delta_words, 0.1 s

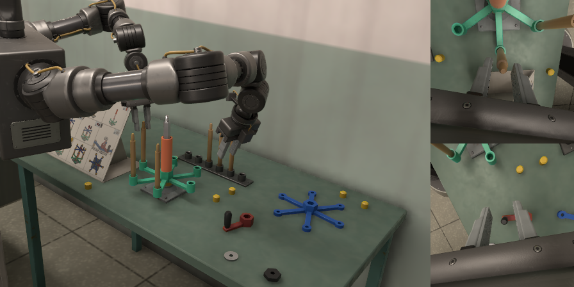R 65 538 1173, -25 92 30, 78 0 63, 33. L -207 569 1406, 12 98 -16, -81 0 -59, 29. Base. Camera 766, 2 40 92, 100 -6 0

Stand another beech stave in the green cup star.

R right 8 up 1 away 52 tipnear 2 cw 3 tipright 1 L up 48 away 25 B500500500
